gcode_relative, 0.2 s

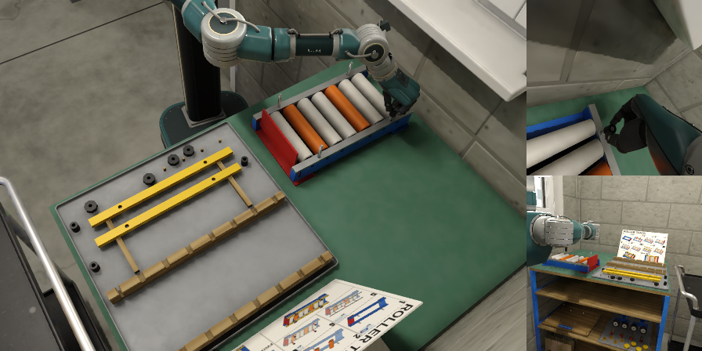R 587 302 106, 1 3 -100, 66 75 3, 4, tips 15 34 124, 16 61 125, 7 45 63, -10 43 56, -22 42 51. Base. Camera 1122 -354 1013, -45 25 -86, 40 91 5

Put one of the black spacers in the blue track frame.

G91 G1 X0.1 Y0.1 Z-13.7 A0.0 B0.0 C0.0 S0.0
